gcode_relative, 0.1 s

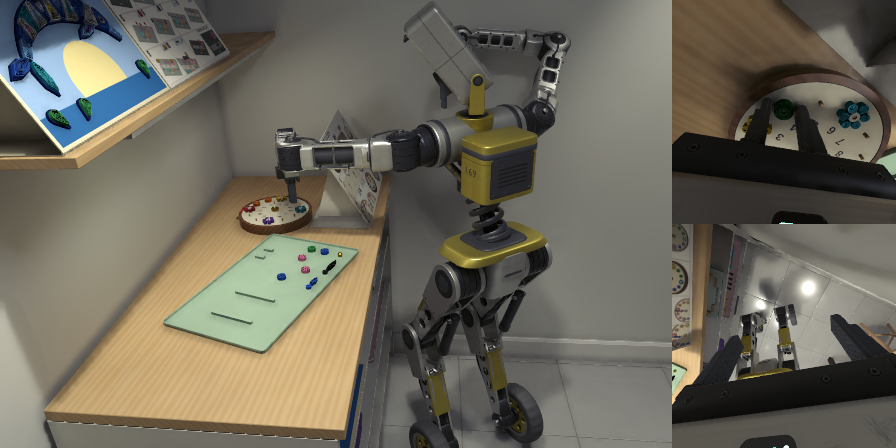R 359 -185 302, 0 0 -100, 0 -100 0, 110. L 506 379 43, 0 0 -100, -98 21 0, 29. Base. Camera -1227 981 823, 82 -36 -44, -43 -90 -7

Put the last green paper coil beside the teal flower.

T2 G91 G1 X-0.4 Y1.3 Z12.7 A0.0 B0.0 C0.0 S38.0
